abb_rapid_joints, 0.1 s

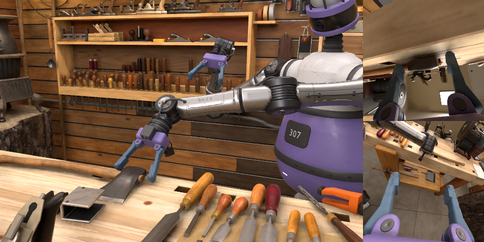R joints 41 44 2 141 -104 94 12, 410 -217 227, 66 55 -51, 68 -72 11, 100. L joints 89 -17 -116 23 65 -69 -88, 751 53 23, 62 41 -67, -61 78 -9, 94. Torso joints 167. Camera 970 898 373, -38 -90 -24, -92 39 0
T_ROB_R: MoveAbsJ [40.8,44.1,2.1,140.8,-103.7,94.1,12.1], vmax, fine, tool0;
T_ROB_R: g_MoveTo 100.0;
T_ROB_L: MoveAbsJ [89.5,-16.9,-116.2,23.0,65.0,-69.3,-88.0], vmax, fine, tool0;
T_ROB_L: g_MoveTo 94.1;
Set_torso [166.9];

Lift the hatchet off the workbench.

T_ROB_L: MoveAbsJ [89.8,-16.3,-116.3,24.3,65.0,-69.5,-87.4], vmax, fine, tool0;
T_ROB_L: g_MoveTo 54.1;
